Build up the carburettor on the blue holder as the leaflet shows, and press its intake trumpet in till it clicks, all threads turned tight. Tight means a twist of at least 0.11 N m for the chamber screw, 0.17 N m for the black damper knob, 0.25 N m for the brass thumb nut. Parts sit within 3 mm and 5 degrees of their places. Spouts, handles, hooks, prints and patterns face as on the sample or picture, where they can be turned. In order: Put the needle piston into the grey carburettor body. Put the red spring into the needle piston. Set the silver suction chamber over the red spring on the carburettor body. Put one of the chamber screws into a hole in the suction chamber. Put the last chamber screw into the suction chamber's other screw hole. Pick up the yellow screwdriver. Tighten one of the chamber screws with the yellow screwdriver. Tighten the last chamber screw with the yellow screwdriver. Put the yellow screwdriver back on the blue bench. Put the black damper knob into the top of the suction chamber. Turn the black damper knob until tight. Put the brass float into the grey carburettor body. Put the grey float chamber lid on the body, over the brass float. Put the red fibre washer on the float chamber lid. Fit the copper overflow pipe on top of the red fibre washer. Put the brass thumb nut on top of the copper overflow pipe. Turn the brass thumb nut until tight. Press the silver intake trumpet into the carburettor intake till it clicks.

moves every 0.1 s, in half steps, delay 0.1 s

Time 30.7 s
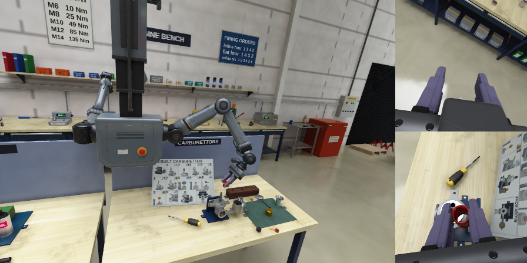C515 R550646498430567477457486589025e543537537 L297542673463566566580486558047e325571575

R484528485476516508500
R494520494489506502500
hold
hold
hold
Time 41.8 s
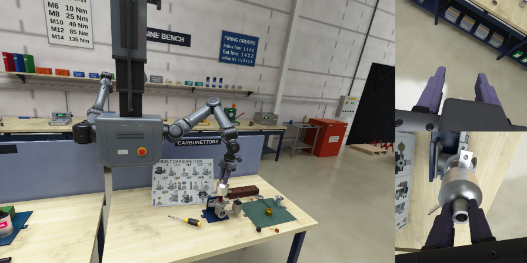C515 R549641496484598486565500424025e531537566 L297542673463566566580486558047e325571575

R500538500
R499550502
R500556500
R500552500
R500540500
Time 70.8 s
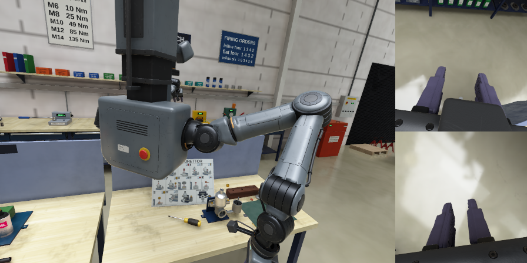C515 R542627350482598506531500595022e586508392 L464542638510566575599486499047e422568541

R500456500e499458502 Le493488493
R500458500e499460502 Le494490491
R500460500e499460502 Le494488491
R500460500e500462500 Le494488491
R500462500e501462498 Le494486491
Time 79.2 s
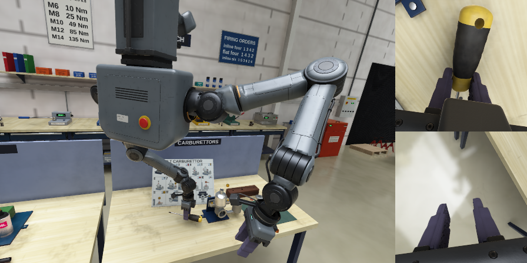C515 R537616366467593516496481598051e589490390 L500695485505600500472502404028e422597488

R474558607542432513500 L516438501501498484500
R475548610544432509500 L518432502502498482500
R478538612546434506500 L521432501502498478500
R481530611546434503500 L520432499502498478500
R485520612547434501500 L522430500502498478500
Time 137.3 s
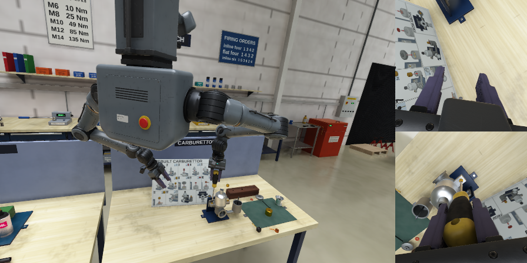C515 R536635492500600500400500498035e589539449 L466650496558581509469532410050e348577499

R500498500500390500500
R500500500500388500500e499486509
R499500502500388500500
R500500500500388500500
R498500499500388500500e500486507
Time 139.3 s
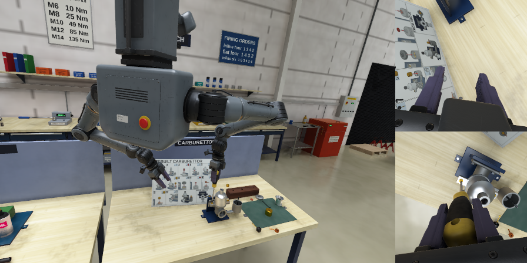C515 R536635491500600500542500591035e587525457 L466650496558581509469532410050e348577499

R500514500500486500500
R500510500500544500500e500506500
R500504500500590500500e503508495
R500504500500608500500
R500504500500612500500
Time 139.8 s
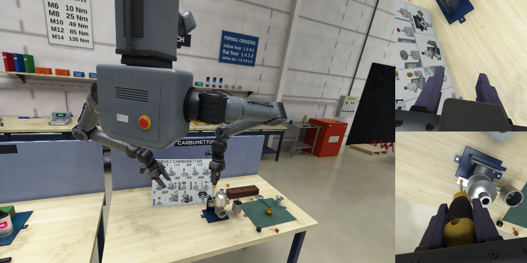C515 R536637492500600500578500563035e587527457 L466650496558581509469531410050e348577499

R500504500500614500500
R500504500500614500500
R500504500501614498500e504516491
R500504500501616498500
R500504500500614500500
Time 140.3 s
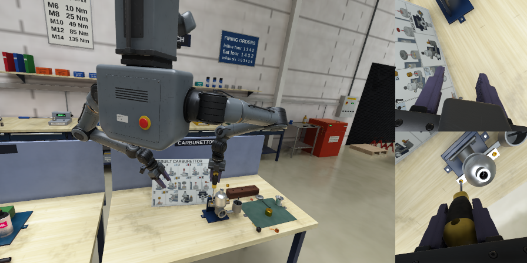C515 R536637492500600500592500461035e588532454 L466650496558581509469532410050e348577499

R500504500500614500500e504512491
R500504500500614500500e502502497
R500504500500614500500
R500504500501614498500
R501504498501614498500e501516491
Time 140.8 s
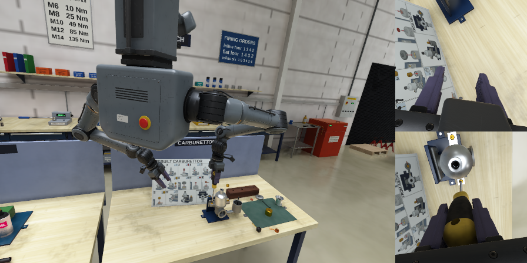C515 R536637492500600500510500401035e588535452 L466650496558581509469532410050e348577499

R503504499500614500500
R503504499500614500500
R500504500500616500500e501514491
R500504500500614500500
R500504500500614500500
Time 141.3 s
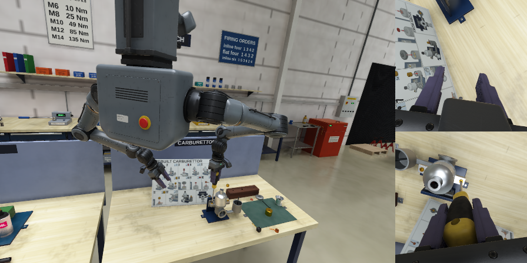C515 R536637492500600500412500452035e588539450 L466650496558581509469532410050e348577499

R501504498500614500500e500512493
R501504498500614500500
R501504498500608500500
R501504498500568500500
hold
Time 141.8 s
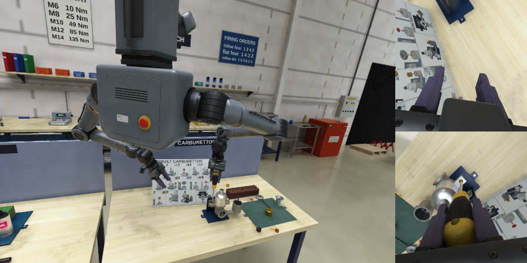C515 R536637492500600500405500531035e588542448 L466650496558581509469532410050e348577499

hold
hold
R500496500
R500488500500494500500
R500488500500454500500
R500496500500410500500e503482507
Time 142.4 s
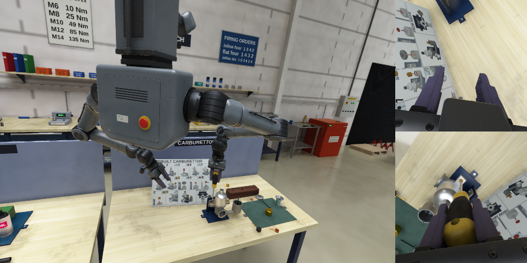C515 R536635492500600500402500518035e589541448 L466650496558581509469532410050e348577499

R498500499500392500500
R500498500500390500500
R500500500500388500500
R500500500500388500500e500488507
R500500500500390500500
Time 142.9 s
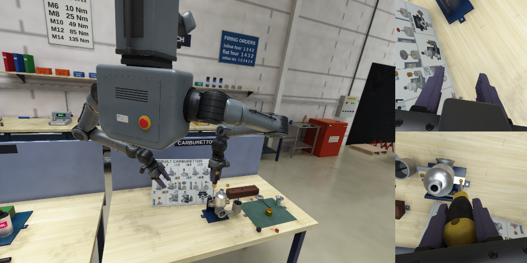C515 R536635492500600500436500423035e589537450 L466650496558581509469532410050e348577499

R500500500500388500500e500486507
R500500500500388500500
R500498500500388500500e499484509
R500498500502388501500
R500500500502388501500e498486506
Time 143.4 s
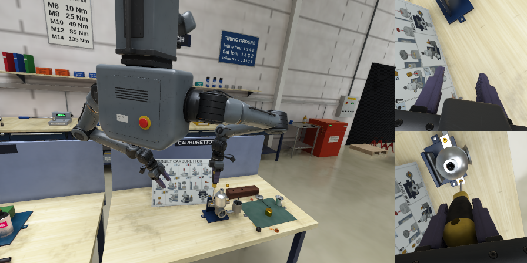C515 R536635492500600500536500407035e589534452 L466650496558581509469532410050e348577499

R501500498500388500500
R500498500500388500500
R500498500500388500500e499482509
R500500500500388500500
R500500500500388500500
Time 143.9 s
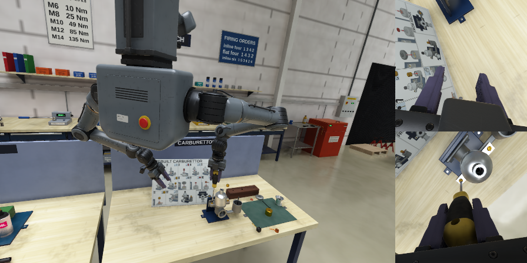C515 R536635491500600500600500498035e588529454 L466650496558581509469532410050e348577499

R501500498500388500500e496484509
R500500500500388500500
R501500503500388500500
R502498501500390500500e495480511
R501500498500396500500
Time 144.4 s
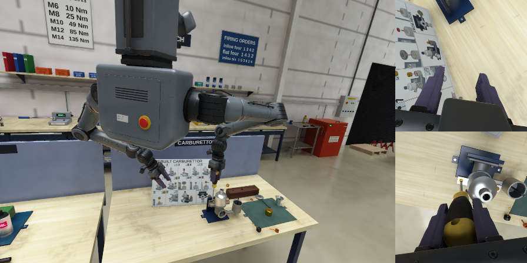C515 R536635491500600500550500586035e587525457 L466650496558581509469532410050e348577499

R500506500500434500500
R500514500499486502500
R500510500500538500500
R500504500500576500500
R500504500500594500500e503514492
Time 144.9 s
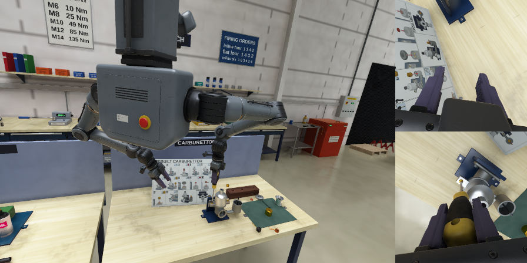C515 R536637492500600500559500581035e587526457 L466650496558581509469532410050e348577499

R500504500500598500500
R498504499501598498500
R498504499501592498500
R501504498500560500500
hold
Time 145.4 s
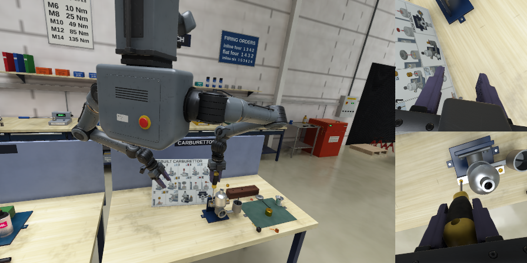C515 R536637491500600500599500517035e588530455 L466650496558581509469532410050e348577499

hold
hold
R500504500500498500500 L506502499499500497503
R500502500500494500500 L514504497499500494500
R500492500 L522508495495502492500
R501480498501498498500 L528510494493502488500
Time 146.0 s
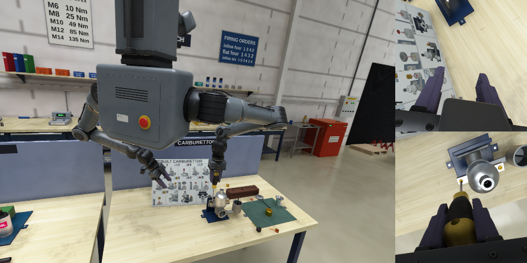C515 R536637491500600500598500518035e588530455 L468651496560579508470531410050e350578498

R500468500e506476499 L537512495492502483500
R496460500501502503500e506472494 L546516492491502480500
R480454501502518508500 L554518490491504477500
R462454504502540516500 L561518487487504475500
R446472506503556521500 L561520490486504474500
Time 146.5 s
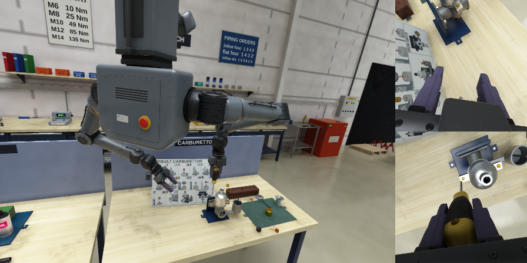C515 R532625492494600502600506504035e590524452 L482655493575566498473528408053e357585496

R440494504503568525500 L564520489487506472500
R444512502500574526500 L562520488487506472500e550528499
R454522501498574525500 L562520488487506472500
R467532500496576521500e504536476 L560518491487504475500
R479542496493578519500e502538475 L558518487488504478500
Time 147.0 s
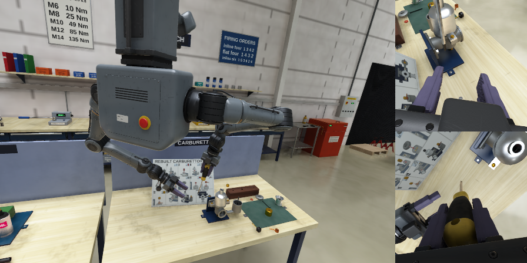C515 R519628493477597511580525446035e591533446 L498660490588546487475523406053e372593495

R489550491491578518500e504540467 L553516489489504481500
R501558487490576515500e506540461 L546514492491504485500
R510568480490576512500e502542461 L538512493495504490500
R517574478490574512500e500542460 L532508495497502493500
R525578473489568510500e498540463 L522506495
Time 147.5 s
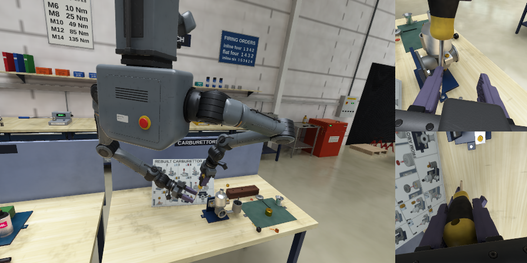C515 R518644489475595521518525405035e591544437 L511664488593531481474518405053e385597493

R527576472488560507500e495536471 L514506497498500499500
R521560478492544505500
R514540485494526501500
R507520493498512499500
hold
